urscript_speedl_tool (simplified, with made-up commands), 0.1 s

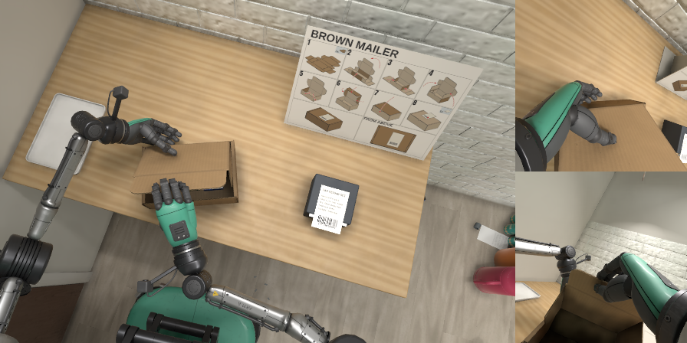R -215 796 169, -37 49 79, -6 -86 50, 0, tips 16 41 124, 22 54 125, 4 54 124, -12 53 121, -27 53 109. L -220 918 319, 82 46 -36, 9 -71 -70, 85, tips 15 3 124, 21 -97 126, 4 -97 126, -12 -97 121, -28 -97 106. Base. Camera 1874, 0 97 25, 100 0 0

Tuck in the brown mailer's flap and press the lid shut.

right: speedl(in_tool([0.005, -0.009, 0.006, -0.71, 0.06, -0.20]), a=5)
right: rq_move(254)
right: set_thumb([0.000, 0.000, 0.000])
right: set_index([0.000, 0.000, 0.000])
right: set_middle([0.000, 0.000, 0.000])
right: set_ring([0.000, 0.000, 0.000])
right: set_little([0.000, 0.000, 0.000])
left: speedl(in_tool([0.003, -0.001, 0.002, -0.11, 0.04, -0.15]), a=5)
left: rq_move(29)
left: set_thumb([0.000, 0.000, 0.000])
left: set_index([0.000, 0.000, 0.000])
left: set_middle([0.000, 0.000, 0.000])
left: set_ring([0.000, 0.000, 0.000])
left: set_little([0.000, 0.000, 0.000])
set_base([0.000, 0.000, 0.00])
